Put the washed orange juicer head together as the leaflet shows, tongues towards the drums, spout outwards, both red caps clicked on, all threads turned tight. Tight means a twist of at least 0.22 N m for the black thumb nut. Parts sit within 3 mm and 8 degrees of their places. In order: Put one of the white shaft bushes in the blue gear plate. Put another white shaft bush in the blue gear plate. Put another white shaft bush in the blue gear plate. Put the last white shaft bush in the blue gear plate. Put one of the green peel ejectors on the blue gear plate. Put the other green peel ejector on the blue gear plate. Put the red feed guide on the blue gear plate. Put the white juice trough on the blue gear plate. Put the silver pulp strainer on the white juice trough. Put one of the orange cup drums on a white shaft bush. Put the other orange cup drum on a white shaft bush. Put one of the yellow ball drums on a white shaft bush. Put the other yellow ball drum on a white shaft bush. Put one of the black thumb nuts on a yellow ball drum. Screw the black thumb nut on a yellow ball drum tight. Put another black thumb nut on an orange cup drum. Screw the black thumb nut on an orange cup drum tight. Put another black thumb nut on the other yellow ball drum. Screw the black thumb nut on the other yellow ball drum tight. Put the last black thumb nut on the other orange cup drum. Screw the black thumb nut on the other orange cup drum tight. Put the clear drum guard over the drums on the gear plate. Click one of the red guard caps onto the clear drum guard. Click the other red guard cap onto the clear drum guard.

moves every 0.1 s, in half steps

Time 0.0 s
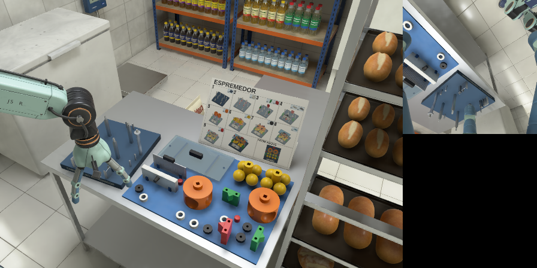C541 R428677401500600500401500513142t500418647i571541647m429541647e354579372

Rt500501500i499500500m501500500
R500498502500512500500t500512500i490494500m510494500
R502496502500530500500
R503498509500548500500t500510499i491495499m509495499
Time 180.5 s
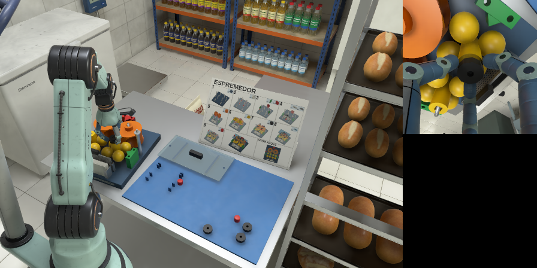C541 R411720494500600500475500403033t500477647i523513647m479512647e421602428

R500500500500458500500t500503499i497498499m503498499
R500500500500516500500t500500499m502499499
R500500500500570500500i497498499
R500500500500600500500i497499500m502499499
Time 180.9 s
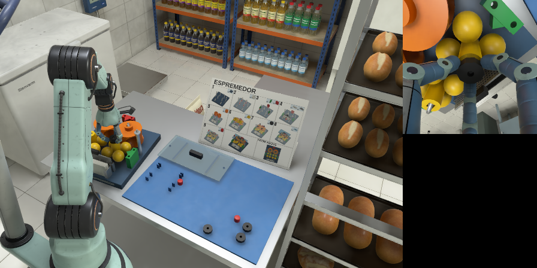C541 R411720494500600500468500405031t500477646i521512647m480512647e421602428

R500500500500606500500t500501500i498499500m503499499
R500500500500610500500t500506498i493497497m506496497
R500500500500610500500t500509496i488494494m512493494
R500500500500610500500t500510496i486494493m513492494
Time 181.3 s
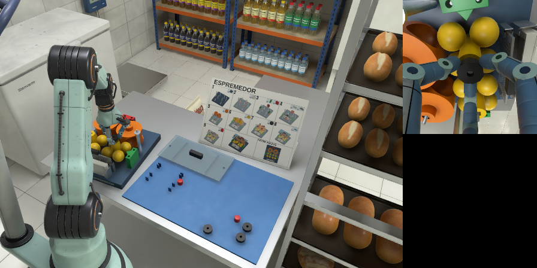C541 R411720494500600500409500458028t500479646i521510646m482511646e421602428

R500500500500610500500t500508497i487495495m511492495
R500500500500608500500t500509497i486495495m512492495
R500500500500610500500
R500500502500610500500t500508497i487496495m511492495
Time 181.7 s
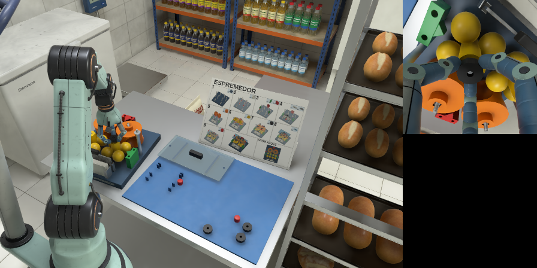C541 R411720494500600500408500540027t500479646i520509646m482511646e421602428

R500500502500608502500t500507497i489497495m509493495
R500500502500608502500t500505498i491499497m507495497
R500500502500608500500t500504498i493500497m506496497
R500500500500610500500m505496498
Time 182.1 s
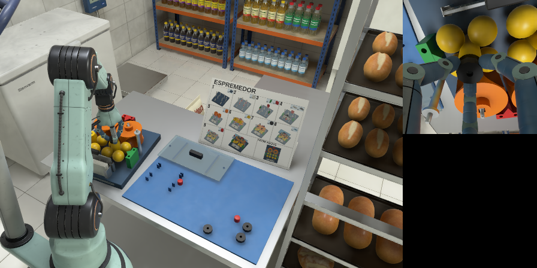C541 R411720494500600499468501595028t500478646i520509646m482511646e421602428

R500500500500608500500i493500498m505497498
R500500502500610500500t500507498i491498497m508495497
R500500502502608500500t500509497i488497496m511494495
R500500500502608500500
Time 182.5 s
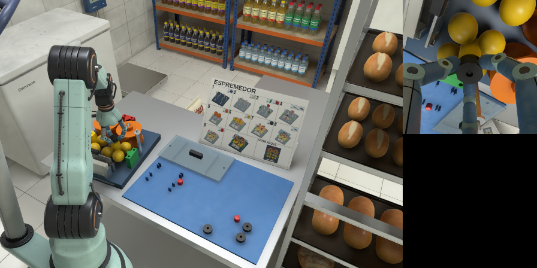C541 R411720494500600500549500587028t500478646i520509646m481511646e421602428

R500500500500608500500t500508497i490498496m510494495
R500500502500608500500t500506498i491498497m509495496
R500500502500608500500t500505498i493499497m507496497
R502500500500608500500t500504498i494499498m507496497
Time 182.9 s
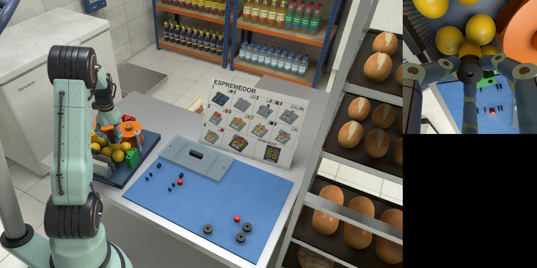C541 R411720494500600500597500523028t500479646i520510646m481511646e421602428

R502500500502608500500i495500498m506496497
R500500500502608500500
R500500500500610500500t500505498i493499497m508496496
R500500500500608500500t500502500i496499499m504498499
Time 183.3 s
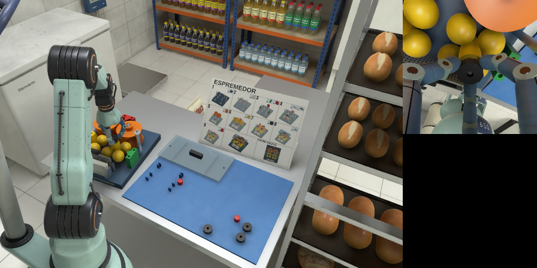C541 R411720494500600500583500444028t500479646i520510646m481511646e421602428

R500500500500610500500t500499500i499500500m500500501
R500500500500586500500t500497500i502501500m498501500
R500500500500540500500t500496500i503502500m496501500
hold
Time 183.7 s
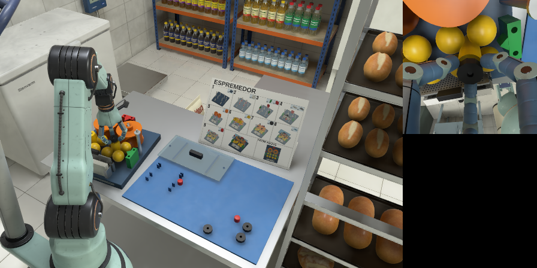C541 R411720494500600500537500407033t500476646i522511647m479513647e421602428

Rt500498500i502502500
R500500500500500500500t500498500m498501500
hold
Ri500501500
R500500500500474500500i500501500
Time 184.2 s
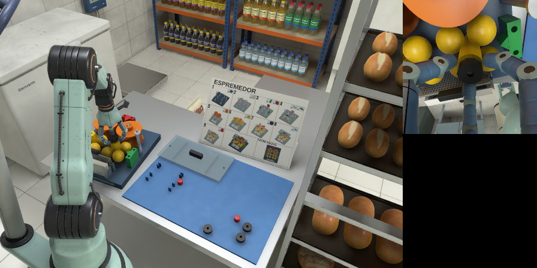C541 R411720494500600500537500407039t500473646i524513647m476514647e421602428

R500500500500430500500t500499500
R500500500500400500500
R500500500500392500500
R500500500500392500500
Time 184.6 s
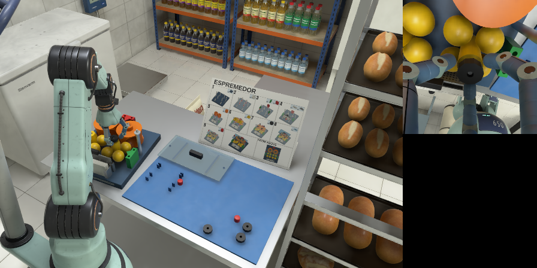C541 R411720494500600500586500449040t500472646i524514647m476514647e421602428

R500500500500390500500
R500500500500388500500
R500500500500392500500
R500500500500390500500
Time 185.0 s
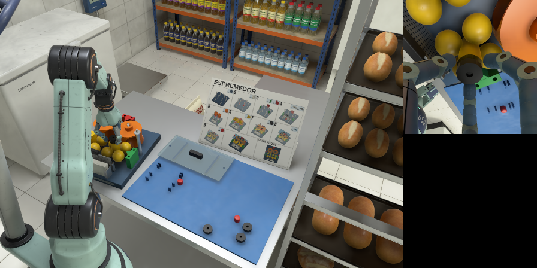C541 R411720494500600500596500529040t500472646i524514647m476514647e421602428

R500500500500390500500
R500500500500392500500
R500500500500392500500
R500500500500394500500
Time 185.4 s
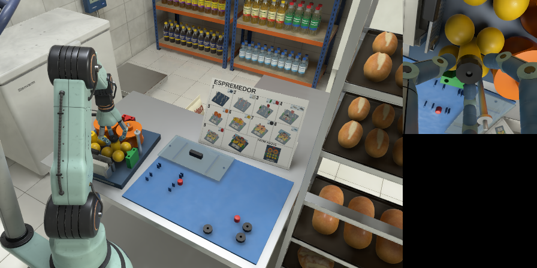C541 R411720494500600500542500591040t500472646i524514647m476514647e421602428

R500500500500392500500
R500500500500392498500
R500500500500392498500
R500500500500392500500
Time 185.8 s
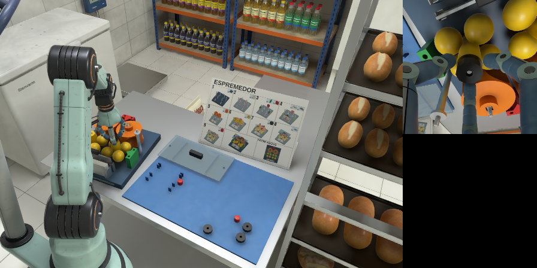C541 R411720494500600500462500593040t500472646i524514647m476514647e421602428

R500500500500390500500
R500500500500390500500
R500500500500390500500
R500500500500392498500
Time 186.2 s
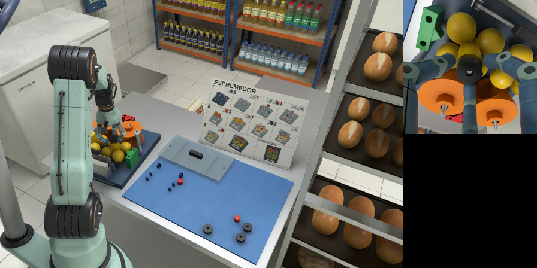C541 R411720494499600500406499534040t500472646i524514647m476514647e421602428

R500500500500392498500
R500500500500392500500
R500500500500390500500
R500500500500390498500
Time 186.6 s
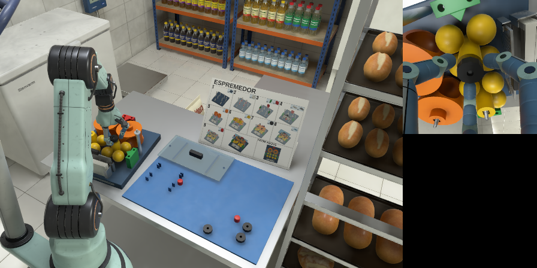C541 R411720494500600500412500453040t500472646i524514647m476514647e421602428

R500500500500390498500
R500500500500390500500t500504500i495498500m505497500
R500500500500392500500
R500502500500418500500t500504500i496498500
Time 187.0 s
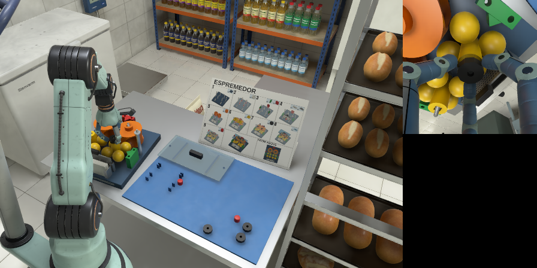C541 R411720494500600500475500403034t500475646i521513647m479512647e421602428

R500500500500460500500t500501500i497498499m503499499
R500500500500514500500t500507497i489493495m510494495
R500500500500570500500t500511495i484490491m516491491
R500500500500600500500t500508497i487493494m512493494
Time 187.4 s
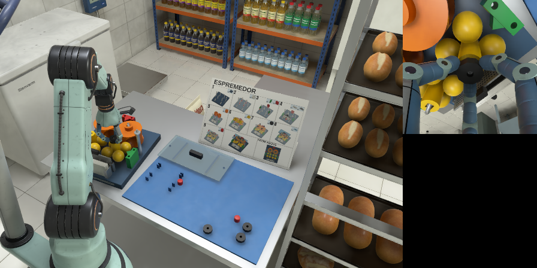C541 R411720494500600500469500405028t500478645i519510646m482511646e421602428

R500500500500610500500t500509496i485493492m513492493
R500498500500610500500t500512495i481492490m516490491
R500498500500610500500t500514494i479491489m519488489
R500498502500610500500t500515493i477490488m521487488
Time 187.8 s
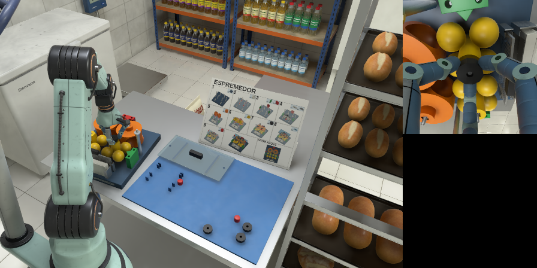C541 R411721494500600500409500458027t500478645i519510646m482511645e421602428

R500498502500610500500m520487488
R500498500500608500500i478491488
R500498500500608500500
R500498500500610500500t500514494m519488489
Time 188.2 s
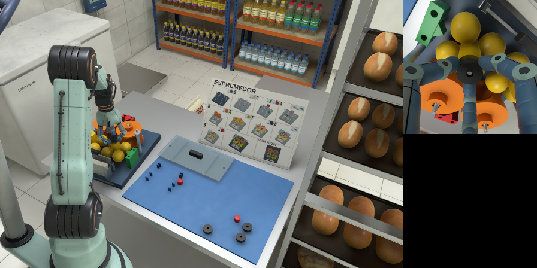C541 R411721494500600500408501539027t500478645i519510646m482510645e421602428

R500498500502610500500
R500498500502608502500i479492489m518488489
R500498502500608502500
R500498502500610500500
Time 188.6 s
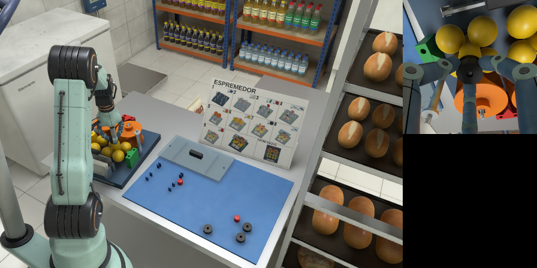C541 R411721494500600500468500595027t500478645i519510646m482510645e421602428

R500498500500610500500
R500498500500610500500t500513494i480493490m518489490
R500500500500610500500
R500498500502608500500
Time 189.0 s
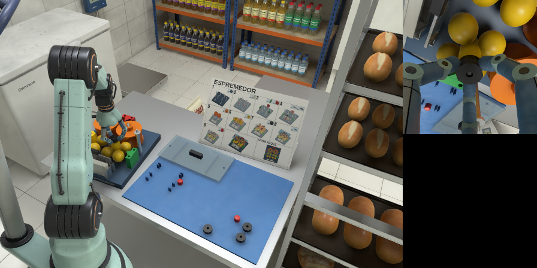C541 R411721494500600499548500588027t500478645i518510646m481510646e421603428

R500498500502610500500m518490490
R500500500500608500500i480493490
R500500500500610500500
R500498500500612500500
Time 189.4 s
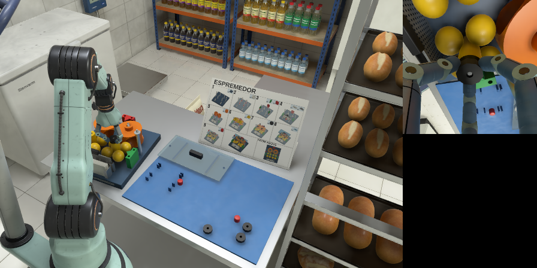C541 R411721494500600500597500523027t500478645i518510646m481510646e421603428

R500498500500608500500m519489489
R500500500502608500500
R500498500502610500500
R500498500500610500500t500506497i490496495m510494495
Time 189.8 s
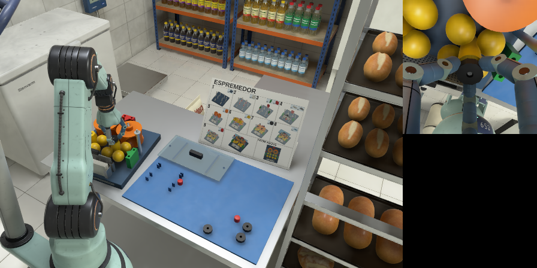C541 R411721494500600500582500443027t500478645i518511646m481510646e421602428

R500500500500608500500t500500501i499500500m500500501
R500500500500586500500t500498500i502501500m498501500
R500500500500540500500t500497500i502501500m497501500
hold
